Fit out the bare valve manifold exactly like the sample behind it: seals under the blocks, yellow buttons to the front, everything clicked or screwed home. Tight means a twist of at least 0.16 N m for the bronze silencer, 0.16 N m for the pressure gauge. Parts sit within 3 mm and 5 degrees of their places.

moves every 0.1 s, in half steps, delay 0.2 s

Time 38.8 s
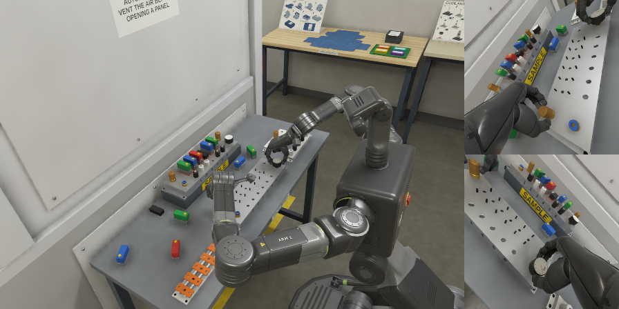C537 R534728545499600500410500543033t515523624i524571626m506570625r490543557l478541552e618678586 L477727483500600499543499410027t515475625i524432626m506432626r490459561l478460556e490676382

R502498496500608500500t503516496e382482466 L500496500500392500500r500500502
R500500496501612498500t502514497i499490498m500493498l500501499e382454455 L502498501500388500500t500496500i500503500m500504500r500501503l501501502
R500498496501610498500t503513497i499491498e395430445 L502498501499392502500t500494500i500506500m500506500
R500498496501598498500t502510498i499493499m500495499e417422442 L503498499497408501500r500500502
R501498498503566499500t501503500i500498500m500498500l500499500e451442458 L501498498497442501500t500496499i499502499m500502499e493508563
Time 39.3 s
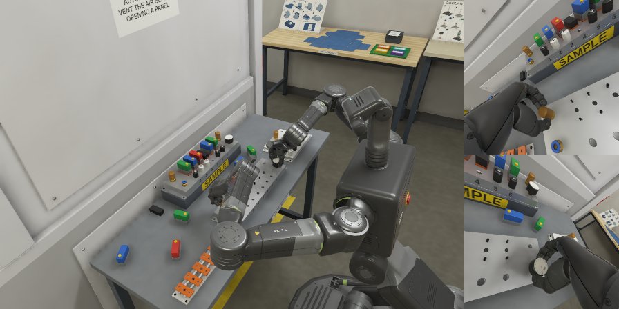C537 R534728545499600499478500598033t515523624i524570626m506570625r490543556l478542551e592669578 L478726483500600501597500477022t515472625i524434626m506435626r490460565l479461559e486676399

R501498498503522499500t500499500i500501500m500501500l500499501e482466481 Lt502485495i498505498m500507496r500499498l500500498
R501498498500466500500t501499500i500501500 L502500496498498499500t503475491i498509497m499511495r500500497
R501498498500422500500t501499500i500502500m500502500e553494524 L501498498498508499500t503475490i499511496m499511495r500500497l501500497
R503498499500396500500t500498500i500502500m500502500 L501498498498536499500t504472489i498513496m499512495r500500497l501499497
R503498499500386500500t500497500i500503500e607508545 L501498498500566500500r500500497
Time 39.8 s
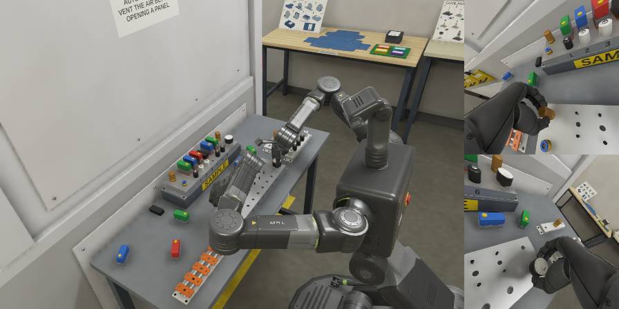C537 R534728545499600500481500598037t515521624i524572626m506573625r490543556l478541551e591661575 L478727483500600500600500500017t515469624i524437625m506438625r490460563l479461558e485677406

R503496499500382500500t500498500 L501498498500594500500t503473489r500500497l500500498e513506414
R503496499502382501500m500501500r500499502l501500501 L501498498500608500500t502474490i498512496m500510496r500500497l500500498
R502498501502390501500r500498506 L501498498500610500500t501477491i499511496m500509496l500500498e521506415
R502500501500400500500r500498505l501497503 L501498498501602498500t501479492r500499497l500499498
R502498501500408500500r500500504l501498503 L501498498501594498500t501481493i499510497m500508497l500499498e513502462
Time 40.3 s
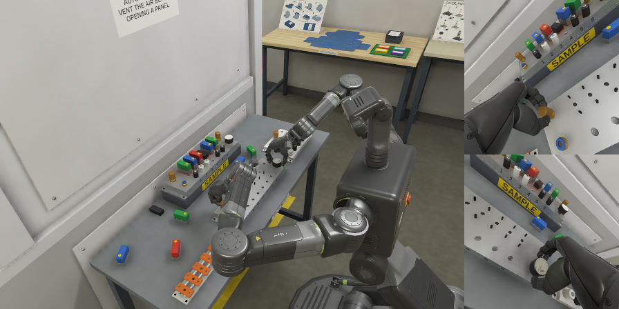C537 R534728544500600501407500537042t515519624i524575626m506575626r490542558l478541552e618666584 L478727483499600499572500430016t516468624i523436625m505438625r490460559l479460554e489679387

R502496501497416501500r500500503l501498503 L501498498503586499500t500482494l500499498
R501496503497420501500i499500500l500501504 L501498498503580499500i498509497m500507497r500499499
R501496503499422502500m500501500r500500502 L503498499500578500500l500499499
R499498502499420502500r500500502l500500503e489528504 L502498501500580500500
R500498500500422500500l500500502e477546507 L502498501500580500500t501481493i499510497m500509496r500499499e487538538
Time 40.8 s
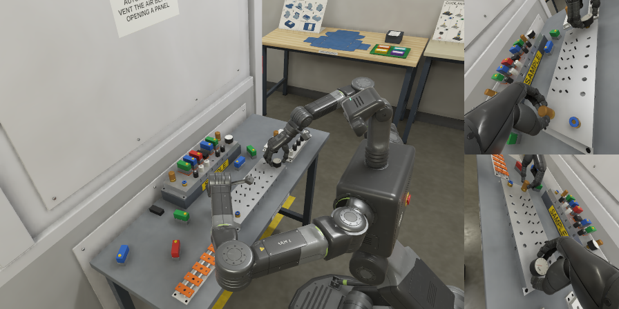C537 R534728545500600501407500464042t515518624i524575626m506575626r490541564l478540558e627671586 L477727483500600500505500400017t515468624i523436625m505437625r490458557l478459551e490681382

R500498500500412500500r500499501e460560506 L501498498500588500500t501478492i499511497
R503498499500398500500r500499501 L501498498500602500500t501477491i499512496m500510496
R503500499500386500500 L503498499500614500500t502475490i498514496m500512495
R501498498500380500500 L503498499500620500500t502475491e484502612
R499498497501384498500t500505500i500494500m500494500 L503498499500612500500
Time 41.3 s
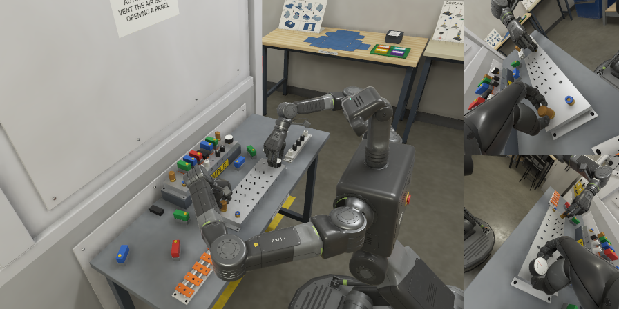C537 R534728545499600501462500408042t515518624i523575626m506576626r490541566l478539559e616681586 L477727483500600500431500428016t514468624i524437625m505438625r490458556l478458551e486688397

R501498498503392499500 L503498499499600502500t502476491i498512496m500511496e497486598
R503498497503418499500t500505500 L503498499499572502500t502479493i498510497m501509497
R503496499503458499500t500507499i500495499m500497499 L503496499499536502500t501481494i498509497m501508497
Rt501519495i499490497m500493497r500500497l501500498 Lt501483494i499508497m501507497
Rt501526492i499487496m500489495 L502498496499502502500t501485495i499507498m500506498
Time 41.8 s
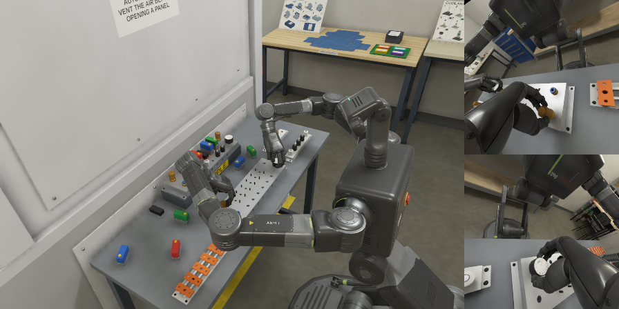C537 R534728545499600500537500407035t516521625i524571626m506571626r490540566l478539560e596683581 L477727483500600501400501492017t515469624i524437625m506438625r490458556l478458551e485686417

R503498499500500500500t501522494i499489497m500490496r500500497l501500497 Lt501486496i499506498m500505498
Ri499488497m500489496r500500497
Rm500490497l501500498 Lt501484495i499507498m500506497
R503496499500506500500t501518496i499489498m500491498r500500497l500500498 Lt501487496i499505498m500505498
R503496499500540500500t501517496i498490498m500492498r500500497l500500498 Lt500496499i500502500m500502500
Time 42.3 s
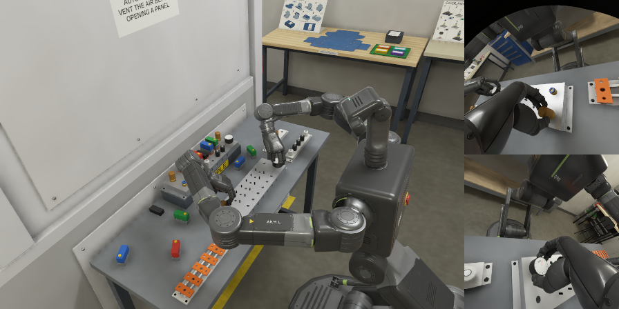C537 R534728545499600500537500407032t515523624i524570625m506570625r490540561l479539556e596683581 L477727483500600501400500493017t514470624i524437625m506437625r490458556l478458551e485686417

R503498499500576500500t501516496i498491498l500500498e563496520 L502496496499496502500t500501500i500499500m500499500
R503498499500604500500t501514497i498492498m500494498r500501497l500501498 L502496496499468502500t500502500i500499500m500499500
R503498499502614501500t502511498i499493499l500501498 L502498496499434502500t500502500i500498500m500498500
R503498499499618502500t502510498i499494498m500495498l500501498e598488516 L502500496500406500500t501502500i500497500m500498500e501508412
R503498499499614502500t502509499i499494499r499501499 L501498498502394501500t501503500i500497500m500497500
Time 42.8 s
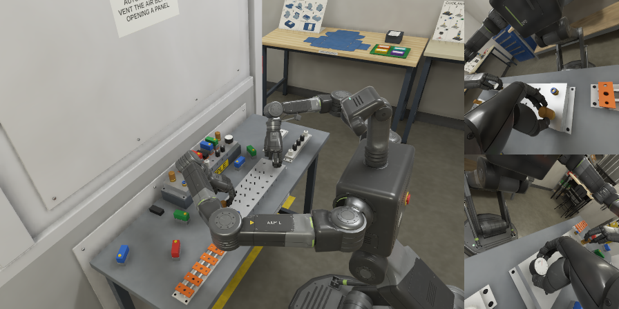C537 R534728545500600501474501403033t514523624i524571626m506571625r490541558l479540553e612683586 L477727483499600500404499472022t514472624i524436625m506435625r490458556l478458551e485687411

R503498499499606502500m500495499l500501499 L501498498503396499500
R501498498499596502500t503511498i499493499m500494499r500501499 L501496498503404499500e514492416
R501498498499590502500t503513497i499492498m500493498r500502499 L501498498503410499500m500499500r500502503l500500502
R503498499499588502500t503511497i499493498m500494498 L500498500502412501500r500502506l500501503
R503498499501586503500t502509498i499494499m500495499 L503498499502414501500r500502506l500501503
